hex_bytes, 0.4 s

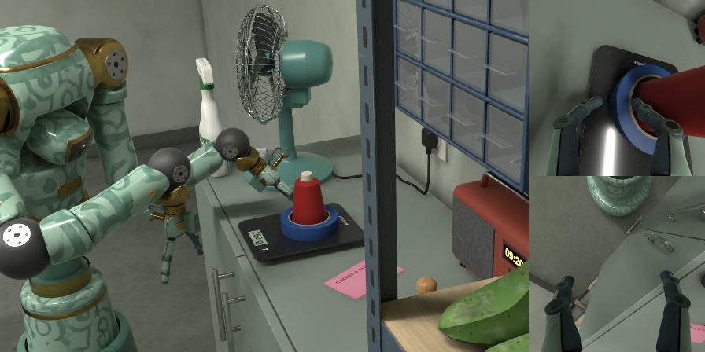R -186 609 1073, 0 100 0, 50 0 87, 83, tips 0 -50 96, 0 49 97. L 12 635 1342, 68 74 -4, 26 -29 -92, 28, tips 0 20 96, 0 -19 97. Camera 687, -3 39 92, 100 8 0

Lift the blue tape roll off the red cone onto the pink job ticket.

80080080080080080000080080080080080080079A7DF8A4800800800C3B8007DF8008008437FF
